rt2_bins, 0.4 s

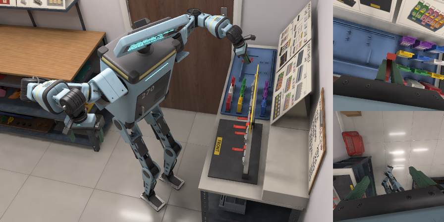R 220 -508 435, 0 -1 -100, -82 -57 1, 110. L 317 581 176, 38 19 -90, 43 -90 0, 13. Base. Camera 1125 -913 1448, -52 49 -70, 75 65 -10

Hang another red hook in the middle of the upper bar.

0 128 128 128 128 128 128 0 165 66 153 128 128 128 255 128 128 128
